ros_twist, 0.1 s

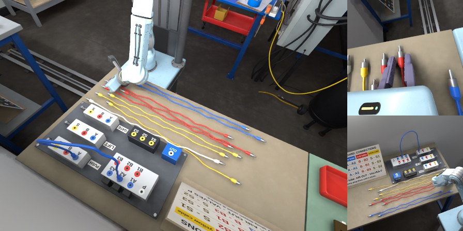R 368 7 14, 1 -80 -60, -100 -1 0, 20. Camera 833 500 665, -54 -17 -82, -43 90 9

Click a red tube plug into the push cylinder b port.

twist: {linear: {x: -0.004, y: 0.004, z: 0.001}, angular: {x: 0.03, y: -0.01, z: -0.01}}
gripper: {position: 0.007}
